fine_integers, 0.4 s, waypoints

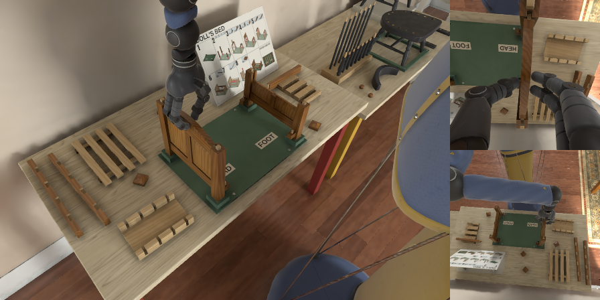R 675 -23 1059, 1 3 -100, 38 93 3, 21, tips 0 -22 176, 15 21 178, -15 21 178. Base. Camera 317 528 1694, 26 -59 -77, -91 -42 2
67487,-2259,105906,6068,30811,403,2075,0,-2204,17620,1517,2123,17753,-1517,2118,17780,0,0,0

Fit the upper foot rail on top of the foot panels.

67477,-2208,107462,6068,30810,396,2654,0,-2470,17667,1517,2408,17803,-1517,2404,17831,-2,-3,1
